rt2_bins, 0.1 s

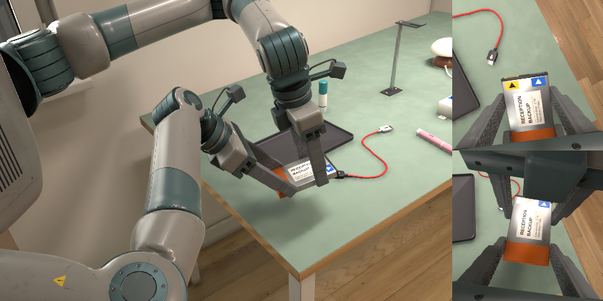R 521 314 100, 58 39 -72, 56 -83 0, 74. L 576 351 108, 19 13 -97, 56 -83 0, 74. Camera 685 -316 606, -34 76 -55, 93 34 -10

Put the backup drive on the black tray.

0 128 128 127 127 129 128 55 128 128 128 128 128 128 127
